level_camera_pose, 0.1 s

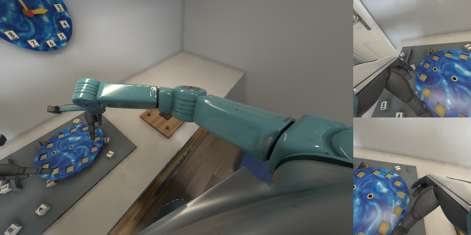R -342 414 281, -23 91 -33, -38 23 89, 96, tips 16 -26 117, 21 98 125, 4 76 125. L -466 406 98, 19 94 28, 98 -19 -1, 96, tips 16 26 117, 21 -99 125, 4 -76 125. Base. Head -27 51. Camera 488, 0 78 62, 100 0 0
R414603320477591467462523589096t500500500i500500500m500500500 L384601275519594528598481499096t500500500i500500500m500500500 B500500500 E500500

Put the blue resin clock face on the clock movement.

R414605320t500498499 L384603275t500502499
